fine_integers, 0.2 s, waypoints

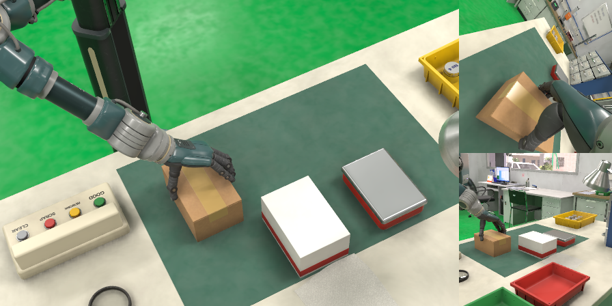R 337 -427 73, 19 -17 -97, 69 72 1, 96, tips 15 -14 121, 21 109 123, 4 105 125, -12 105 121, -28 100 105. Camera 749 -1192 1254, -25 57 -78, 94 32 -7
33693,-42701,7309,10843,26858,-1308,9600,1497,-1447,12091,2058,10859,12277,402,10542,12478,-1247,10465,12094,-2805,10015,10460

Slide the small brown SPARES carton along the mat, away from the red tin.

32631,-44580,7243,10856,26880,-1429,9116,1255,-916,12178,2080,9951,12610,385,10237,12541,-1256,9922,12213,-2821,10197,10365
